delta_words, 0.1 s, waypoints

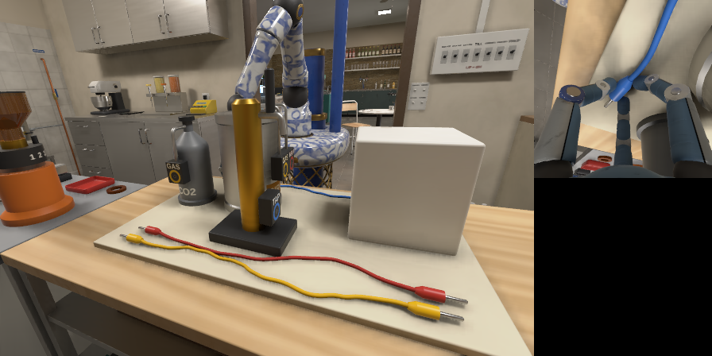R -125 302 819, -14 99 3, -37 -2 -93, 24, tips 0 -18 148, 20 11 147, -16 11 147. Base. Camera 1114, -1 34 94, 100 4 0

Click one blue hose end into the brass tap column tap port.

R left 2 down 4 away 2 tipaway 0 close 16t500500499i491496500m502498499 B500500500
